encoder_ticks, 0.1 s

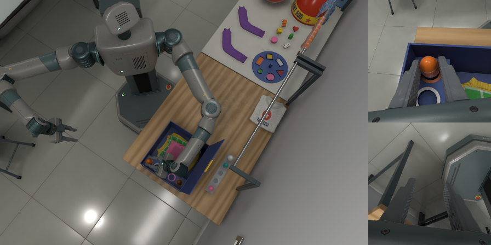R joints 88 87 -90 123 -75 76 -56, 419 -408 113, 0 34 -94, -100 1 0, 51. L joints 84 22 -94 66 133 -75 -86, 648 -4 103, -37 -61 -71, -86 52 0, 32. Torso joints 639. Base. Camera 907 132 1586, -29 7 -95, 18 98 1
3047,3041,1020,3448,1194,2914,1411,51,3009,2293,982,2799,3562,1195,1074,32,639,0,0,2048

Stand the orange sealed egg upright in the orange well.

3049,3041,1022,3448,1196,2917,1411,51,3008,2291,972,2796,3566,1202,1066,30,636,0,0,2048
